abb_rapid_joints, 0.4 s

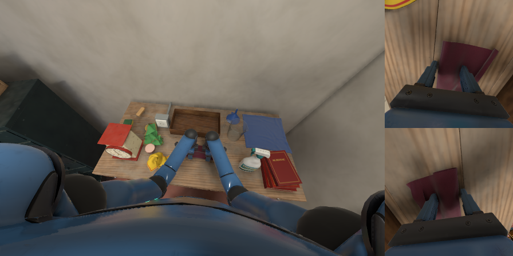R joints -22 10 81 2 -96 -68, 449 -60 18, -9 0 -100, -100 0 9, 56. L joints -22 10 81 2 -96 -68, 450 60 18, -9 0 -100, 100 0 -9, 56. Torso joints 816. Base. Camera 101 8 870, 55 7 -83, 12 -99 0
T_ROB_R: MoveAbsJ [-21.8,10.4,80.9,1.9,-96.2,-68.2], vmax, fine, tool0;
T_ROB_R: g_MoveTo 56.1;
T_ROB_L: MoveAbsJ [-21.7,10.4,80.9,1.9,-96.1,-68.3], vmax, fine, tool0;
T_ROB_L: g_MoveTo 56.3;
Set_torso [816.2];
Set_base [0.0,0.0,0.0];

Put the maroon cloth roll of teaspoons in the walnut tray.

T_ROB_R: MoveAbsJ [-21.8,10.4,80.8,1.9,-96.1,-68.2], vmax, fine, tool0;
T_ROB_R: g_MoveTo 53.1;
T_ROB_L: MoveAbsJ [-21.7,10.4,80.8,1.9,-96.0,-68.3], vmax, fine, tool0;
T_ROB_L: g_MoveTo 53.4;
